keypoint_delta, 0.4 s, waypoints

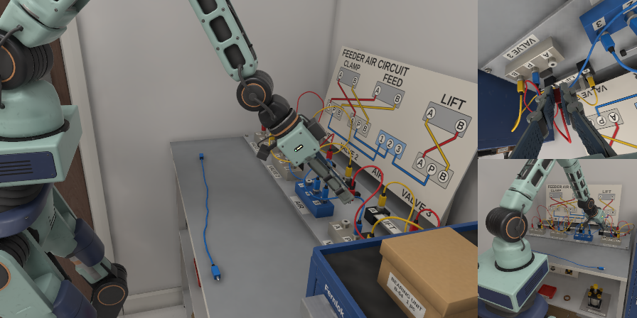R 225 377 652, 68 73 -8, 11 1 99, 12. Base. Camera 504, 1 43 90, 100 -2 0

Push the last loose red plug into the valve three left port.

R500510500500500511498500488 B500500500
